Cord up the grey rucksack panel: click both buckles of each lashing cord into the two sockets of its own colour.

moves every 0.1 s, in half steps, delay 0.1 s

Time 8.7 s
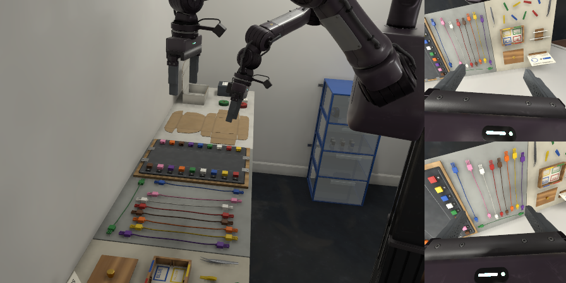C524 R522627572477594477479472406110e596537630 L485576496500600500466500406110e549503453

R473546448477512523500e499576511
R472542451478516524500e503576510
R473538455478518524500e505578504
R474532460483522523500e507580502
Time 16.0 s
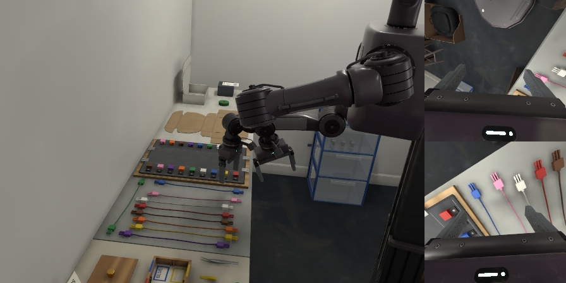C524 R526689585500600500453500412110e613624579 L571671562535592518408537489110e534583480

L582500568526486498500e552586493
L559498560521478501500e558582490
L539498551516472505500e562576485
L523498540512468506500e565570483
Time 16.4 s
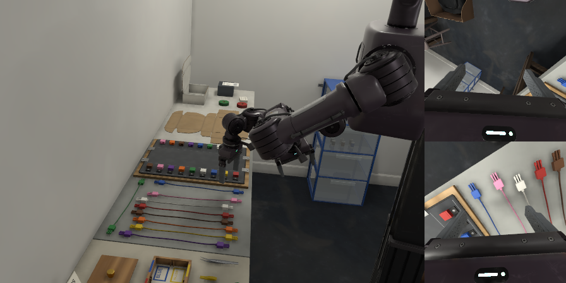C524 R526689585500600500453500412110e613624579 L590672577533586539410541486110e545602479

L509502528506466508500e567564482
L500506513500464507500e568556480
L494510499494464505500e570548479
L490516487490464503500e573542480
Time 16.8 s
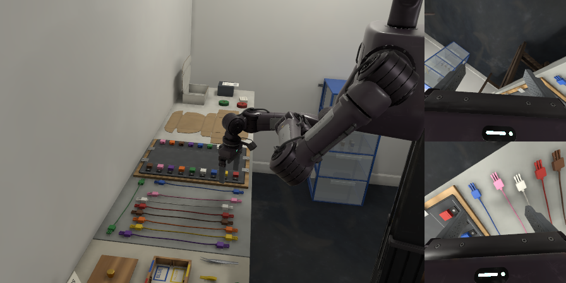C524 R526689585500600500453500412110e613624579 L592673584517585549414537466110e560617475

L489520476485466504500e570538479
L491522462482468503500e567532479
L493524455481470502500e564526478
L495526448477472500500e564520481
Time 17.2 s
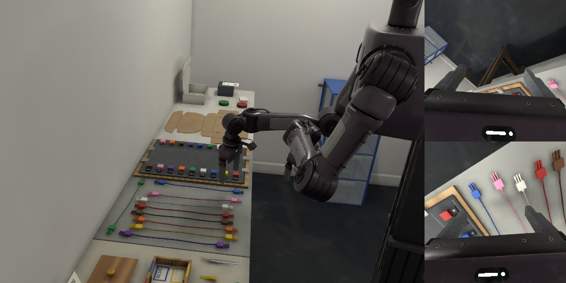C524 R526689585500600500453500412110e613624579 L590677579503591542426530441110e576625471

L500526444476474498500e559514485
L503526442476478498500e555510486
L508524441476482498500e552508485
L509520443478482497500e546506487
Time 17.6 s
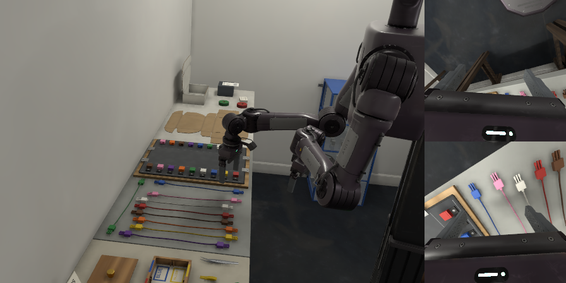C524 R526689585500600500453500412110e613624579 L590683567498597525439519423110e590629466

L511518446478484497500e540504490
L511514451480488497500e535502490
L511510456483492498500e530502492
L509508463486492498500
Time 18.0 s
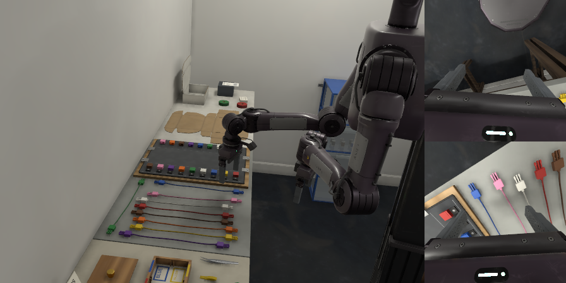C524 R526689585500600500453500412110e613624579 L592687556498600509449507414110e599630463

L509506473490494497500
L507504482493496498500
L504502489
hold
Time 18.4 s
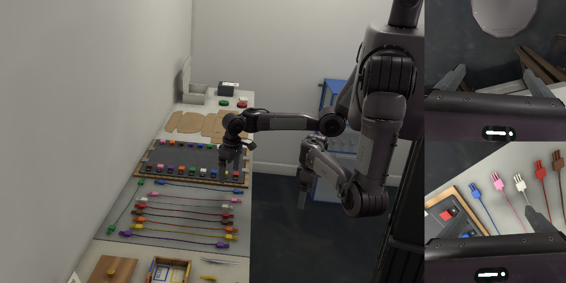C524 R526689585500600500453500412110e613624579 L593689549500600500453501412110e603630462

hold
hold
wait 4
L503498498 B501499501
B506495504
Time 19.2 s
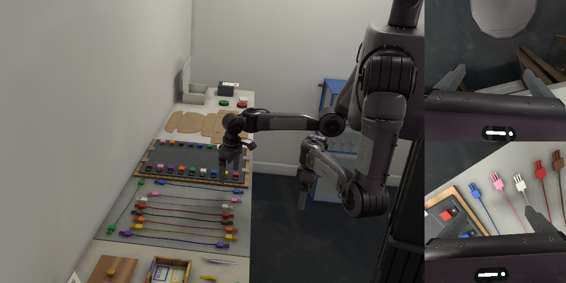C524 R526689585500600500453500412110e613624579 L593689549500600500453500412110e604630462

L502500499 B513488511
B522481518
B530474523
B537469528
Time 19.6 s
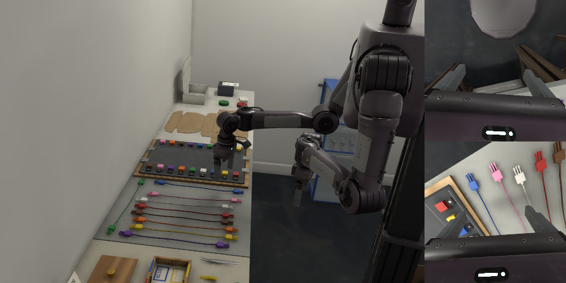C524 R519688588500600500456500410110e607624585 L588689554500600501457500410110e602630467

B543465533
B547462536
B549459538
B550458539
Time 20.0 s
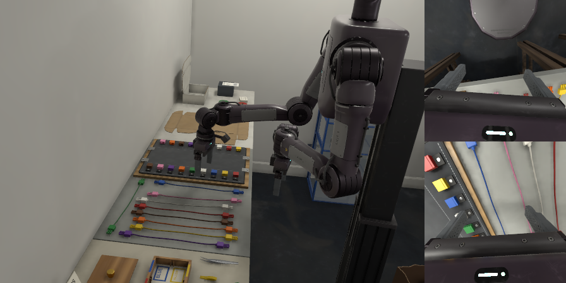C524 R498689597500600500466500406110e588624602 L570689571500600500467500406110e594630484

B549459539
B547461537
B544464534
B539468530
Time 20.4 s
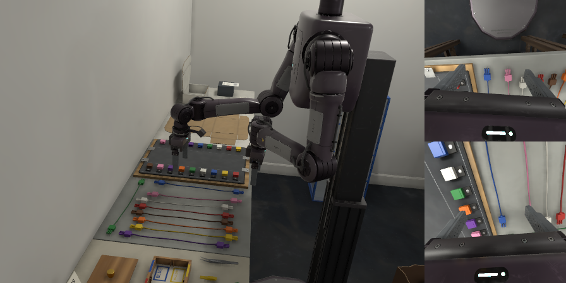C524 R474689605500600500477500403110e563624620 L549689588500600500478500402110e583630504

B533473526
B525478521
B517485514
B509492507
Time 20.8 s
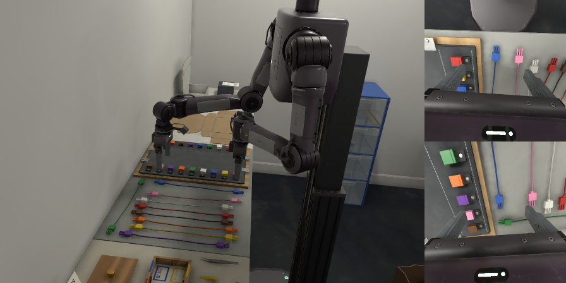C524 R459689607501600500485500401110e545624630 L535689596500600500485500401110e574630516

hold
hold
hold
hold
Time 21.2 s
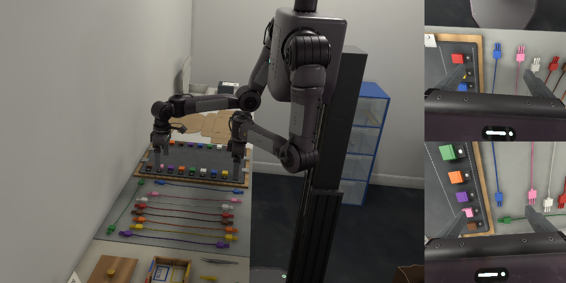C524 R458688607500600500485500401110e542624631 L534689596500600500486500401110e573630517

hold
hold
hold
hold
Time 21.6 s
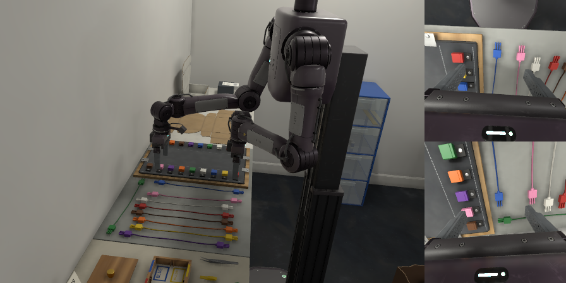C524 R457689607501600500485500401110e542624631 L534689596500600500486500401110e573630518

hold
hold
R502504499500500500460 L502504499500500500460
R502510499500500500460 L502512499500500500460
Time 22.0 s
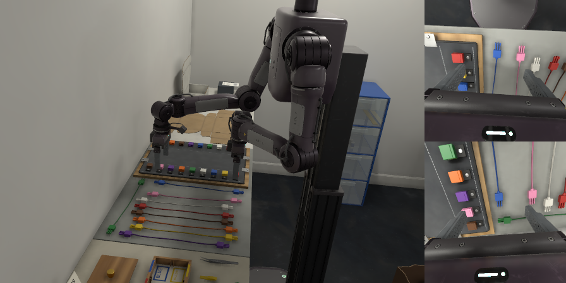C524 R458689607500600500485500401110e542624632 L534689596500600500486500401110e573630518

R502520496500500500460 L502520499500500500460
R504528495 L503528498
R504532495501498502460 L504534495
R504532495501498502460 L505534496501498502500
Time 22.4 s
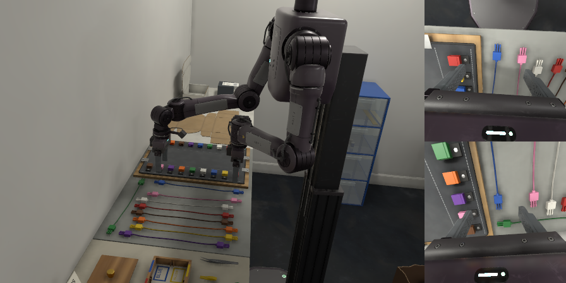C524 R458694607501600500485500401079e541624632 L534694596500600500486500401110e570630517

R504534495498500501460 L503534498
R504534495498500501473 L505534496500500500460
R504534495 L503534498500500500460
R504532495500498500500 L503534498500498500460
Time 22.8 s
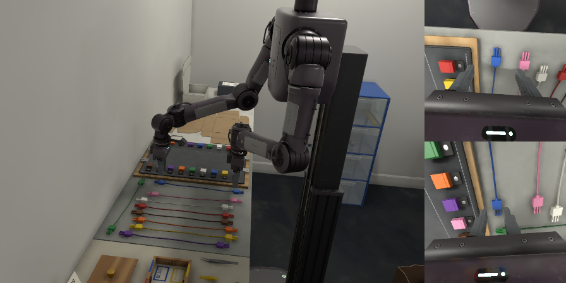C524 R458702605500600500486500401030e539623634 L535702595500600500487500401070e566629514

R504528495 L503530498500498500469
R504524495 L505524496
R504524495 L503524498
R503524498 L502526499
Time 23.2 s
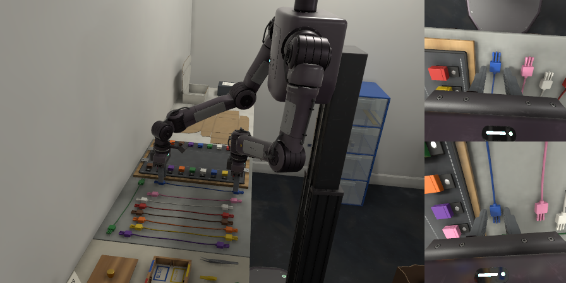C524 R458709605500600500487500401030e537622634 L535709595500600500488500401032e563629514

R502520499 L503522500
R503514500 L502514499
R502506499 L502508499
hold
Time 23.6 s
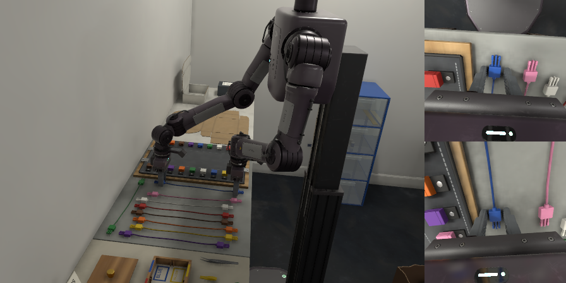C524 R459713604500600500487500401030e535621633 L535713595500600500488500401032e561629515

L503498500
R504498499501500502470 L503498500500500500468
hold
R503498500
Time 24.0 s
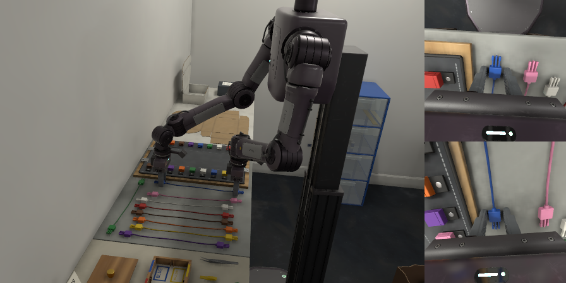C524 R459713604500600500487500401030e535621633 L535713595500600500488500401031e561629515

hold
hold
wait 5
R500498497
hold
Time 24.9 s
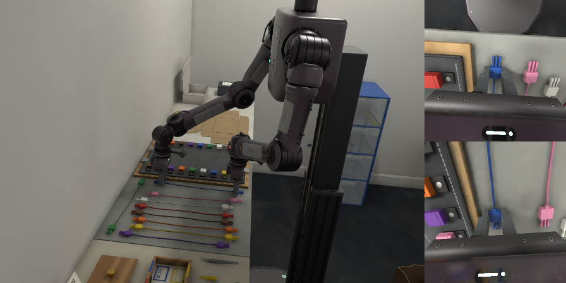C524 R459713604500600500487500401021e535621633 L535713595500600500488500401020e561629515

hold
hold
R502476499 L502478499
R503450500 L502450499
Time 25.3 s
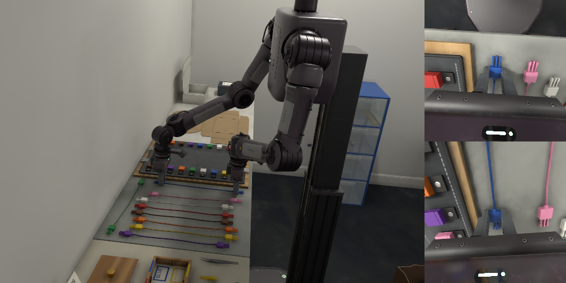C524 R458713604500600500487500401021e535621633 L535713595500600500488500401020e561629515

R506420505500506500500 L502420499500506500500
R509402515500514500500 L502404496500514500500
R514416532500528500500 L498418491498528501500
R520444545499540498500 L494444489498542501500
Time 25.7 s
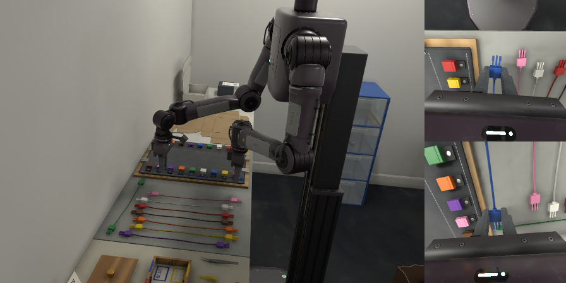C524 R459695606499600500479500402021e542624633 L535695594500600501480501402020e569629514

R526474553499550498500 L489472489500550500500
R527492558502554499500 L489492489500554500500
R530500558502554499500 L489500489498554501500
R530500555500554500500 L487500490498554501500
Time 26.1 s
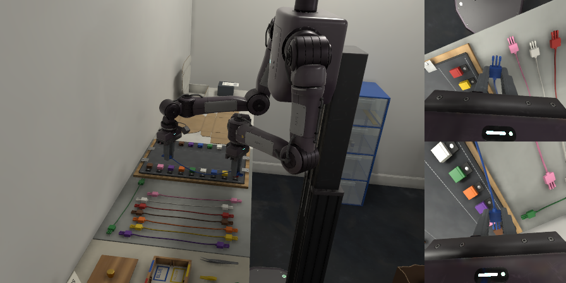C524 R464690619500600500444500417021e552627633 L532690592500600500444500417020e573630516

R533500553500554500500 L484498489500554500500e490502520
R534498554500554500500 L484498489500554500500
R533500553500554500500 L483500491500554500500
R535500552500554500500 L481500492499554498500
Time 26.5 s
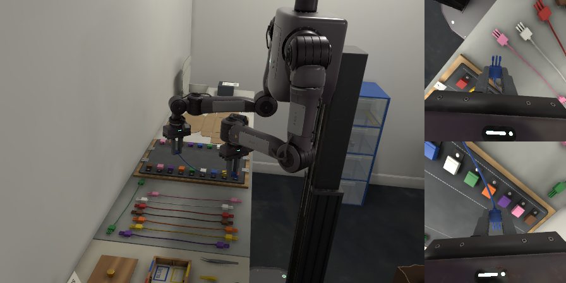C524 R471690631500600499415499447021e561629634 L529690589499600500415500447020e571630518

R537498548500552500500 L481500492498552501500e493500510
R534498544500548500500 L482498493498548501500e494500502
R527498532502536499500 L485498494500536500500e494500502
R517500519503522500500 L492498496500522500500e494500502
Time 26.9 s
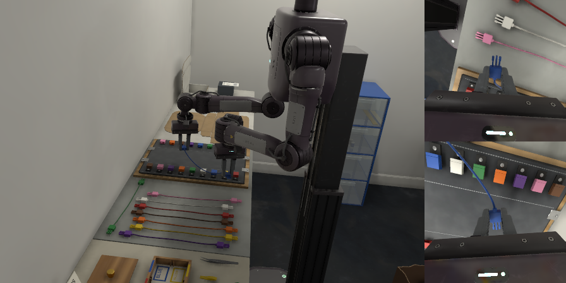C524 R479690641500600499401500483021e568630634 L524690588500600500402500483020e569630521

R509500508501510502500 L496500498501512502500e496502501
R504498502500502500500 L499500498
L500498497500500500500
L503498498
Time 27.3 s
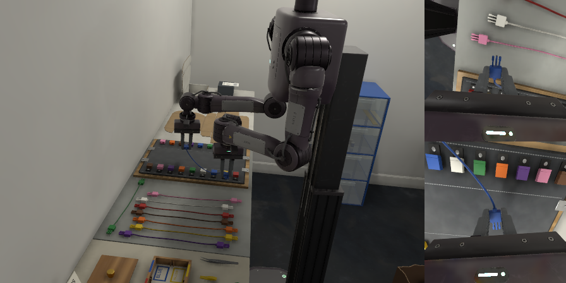C524 R480690643500600500401500490021e570630634 L523690588499600500400499490020e569630521

hold
hold
hold
B500499499
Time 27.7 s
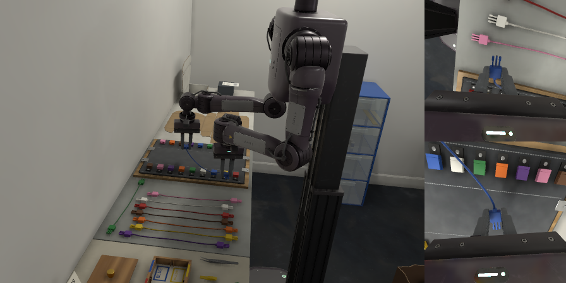C524 R480690643500600500401500490021e570630634 L523690588500600500400500490020e569630521

B503492490
B508478474
B512465459
B514457451
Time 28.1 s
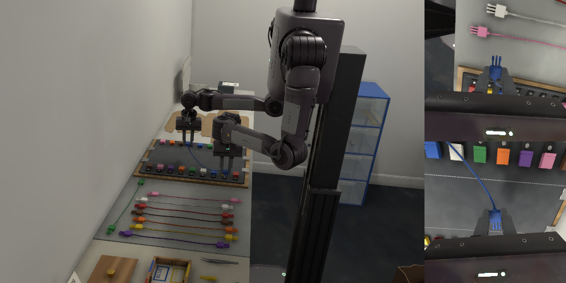C524 R482689653500600501400500495021e571630639 L522690595499600501400499495020e566630526

B514457451
B512464459
B508478473
hold
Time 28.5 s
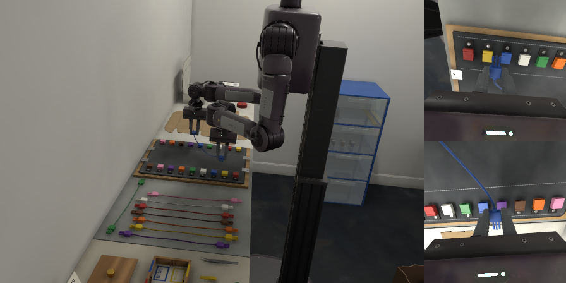C524 R488691689500600499400500509021e574630658 L519690626500600499400500509020e553630548

hold
hold
hold
hold
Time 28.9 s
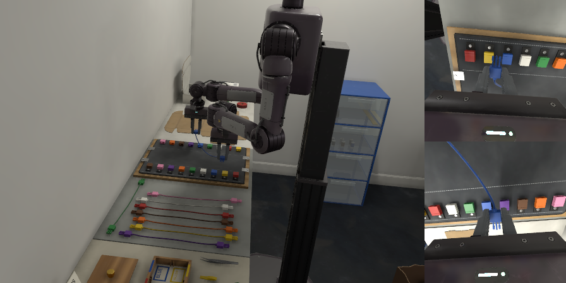C524 R489689685500600501400500509021e576630660 L520690622499600501400499509020e552630549

hold
hold
hold
hold
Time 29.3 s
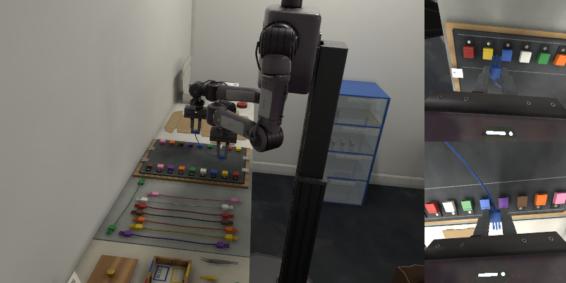C524 R488690688500600499400500509021e575630660 L520690625500600500400500510020e552630550

hold
hold
hold
hold
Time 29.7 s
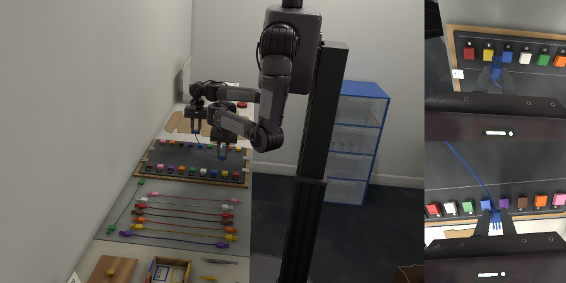C524 R488690687500600500400500509021e575630660 L520690624500600500400500510020e552630550

hold
R507510487 L497510510
R512524470 L490526523
R520544454 L480546536
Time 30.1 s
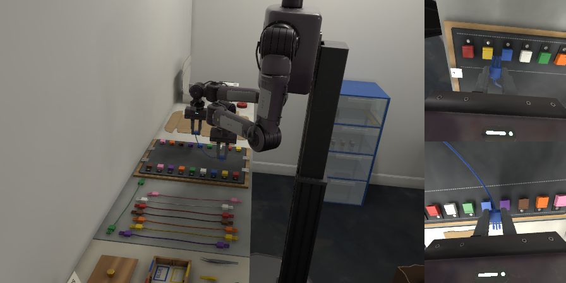C524 R489692685500600500400500509021e576630660 L519692626499600500400499510020e550630551

R523558445 L474560548502500499500
R520558454 L476558538
R514548469 L487548523
R508530484 L497530510
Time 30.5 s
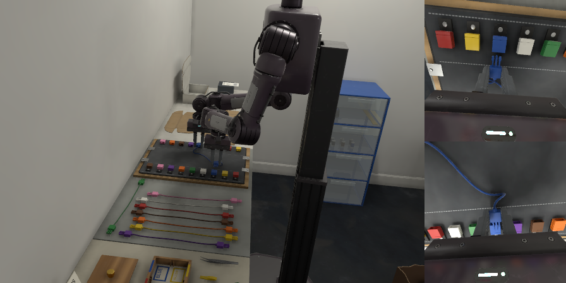C524 R493704676500600500400500509021e581630660 L514704635500600500400500510020e534628555

R505514494 L501516502
R502504499 L502506499
hold
hold
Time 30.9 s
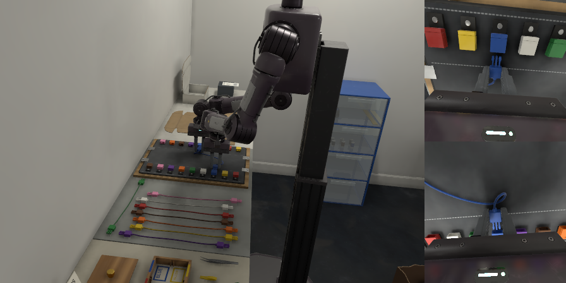C524 R494707675500600500400500509021e581630660 L514707636500600500400500510020e531627556

hold
R502500499502502499500
R500500500 L502498496
R502498506 L501498489498500501500
